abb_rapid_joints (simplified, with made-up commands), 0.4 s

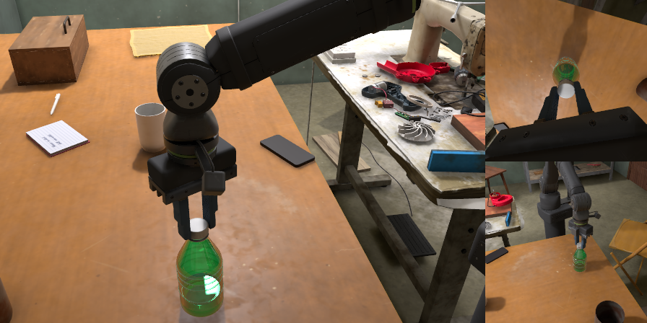R joints -76 42 70 0 68 64, 174 600 163, 0 0 -100, -21 98 0, 31. Camera -330 754 606, 77 -34 -54, -41 -91 0
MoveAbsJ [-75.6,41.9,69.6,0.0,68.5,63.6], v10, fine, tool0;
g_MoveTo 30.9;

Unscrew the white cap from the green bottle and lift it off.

MoveAbsJ [-75.6,42.3,69.9,0.1,67.8,13.1], v10, fine, tool0;
g_MoveTo 0.5;
